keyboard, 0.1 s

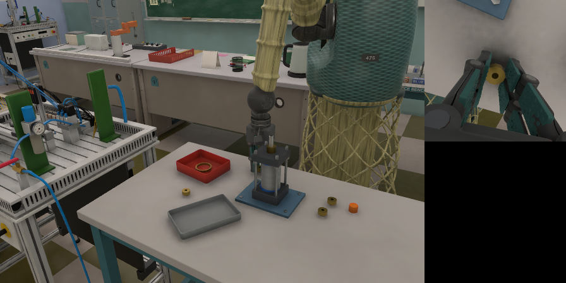R 130 584 1036, -1 100 0, -87 -1 49, 22. Base. Camera 607, -2 43 90, 100 5 0

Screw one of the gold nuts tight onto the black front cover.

> x12
